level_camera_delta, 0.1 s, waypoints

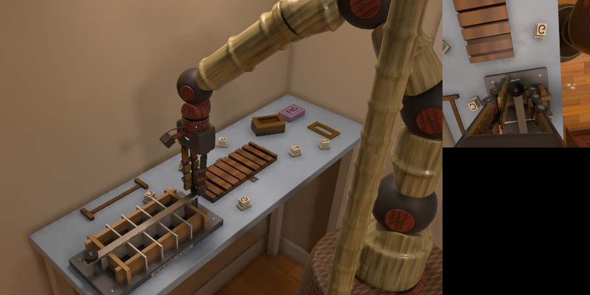R -48 736 917, 0 100 0, 65 0 -76, 28. Camera 834, 1 56 83, 100 -2 0

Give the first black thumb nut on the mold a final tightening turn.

R500500500500499500472
